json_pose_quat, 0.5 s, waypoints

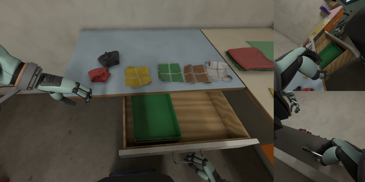R 241 -229 37, 50 60 -63, 76 4 64, 0, tips 12 37 103, 18 42 104, 4 41 102. L 410 144 265, 1 -14 -99, -9 99 -14, 30, tips 12 -18 104, 18 -60 105, 3 -60 106. Base. Head -5 38. Camera 225 -8 567, 57 -7 -82, -8 -100 2
{"right": {"position": [0.241, -0.229, 0.037], "rotation": [0.022, 0.544, 0.719, 0.432], "gripper": 0.000, "thumb": [0.012, 0.037, 0.103], "index": [0.018, 0.042, 0.104], "middle": [0.004, 0.041, 0.102]}, "left": {"position": [0.410, 0.144, 0.265], "rotation": [0.002, -0.048, 0.996, -0.070], "gripper": 0.030, "thumb": [0.012, -0.018, 0.104], "index": [0.018, -0.060, 0.105], "middle": [0.003, -0.060, 0.106]}, "base": [0.000, 0.000, 0.000], "head": [-0.087, 0.664]}

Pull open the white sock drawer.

{"right": {"position": [0.233, -0.228, 0.039], "rotation": [0.020, 0.544, 0.720, 0.430], "thumb": [0.019, 0.057, 0.092], "index": [0.016, 0.030, 0.097], "middle": [0.004, 0.039, 0.101]}, "left": {"rotation": [0.003, -0.048, 0.996, -0.071], "thumb": [0.013, -0.018, 0.104], "middle": [0.003, -0.060, 0.105]}}
